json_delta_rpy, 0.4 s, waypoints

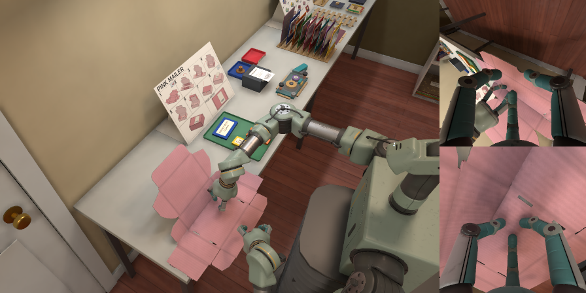R 530 -55 19, 17 -2 -99, -98 10 -17, 28, tips 0 -23 147, 20 11 146, -19 10 146. L 369 37 49, 29 -64 -71, -29 64 -71, 45, tips 0 31 147, 26 -15 147, -26 -15 147. Base. Camera 270 568 1105, 26 -61 -75, -92 -39 0

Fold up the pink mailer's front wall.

{"right": {"position": {"x": 0.6, "y": -0.7, "z": -16.6}, "rotation": {"roll": 0.0, "pitch": -0.3, "yaw": -0.1}, "grip": 0.25, "thumb": {"thumb_x": 0.0, "thumb_y": -0.1, "thumb_z": 0.0}, "index": {"index_x": -0.5, "index_y": 4.7, "index_z": 3.5}, "middle": {"middle_x": -6.0, "middle_y": 6.2, "middle_z": 3.4}}, "left": {"position": {"x": 4.6, "y": 3.1, "z": -8.7}, "rotation": {"roll": 0.0, "pitch": 0.1, "yaw": 0.0}, "grip": 0.32, "thumb": {"thumb_x": 0.0, "thumb_y": 0.1, "thumb_z": 0.2}, "index": {"index_x": 0.5, "index_y": 0.4, "index_z": -0.2}, "middle": {"middle_x": -0.5, "middle_y": -0.3, "middle_z": 0.1}}, "base": {"forward": 0.0, "left": 0.4, "turn_left": 0.0}}
